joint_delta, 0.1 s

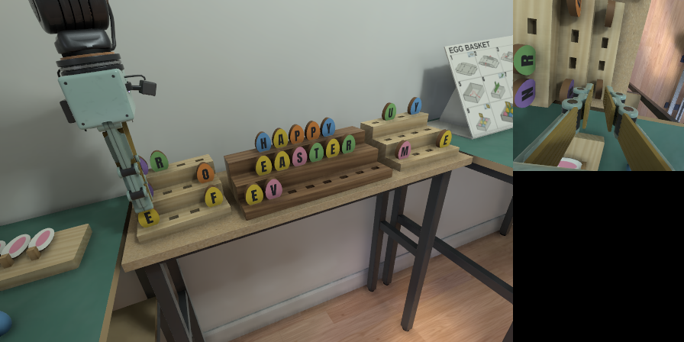R joints -22 53 82 0 46 109, 875 342 893, 0 0 -100, -100 -6 0, 21. Torso joints 143. Base. Camera 370 234 1144, 86 -24 -44, -32 -94 -11

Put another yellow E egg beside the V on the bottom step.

R500507505500485500500 B500500500
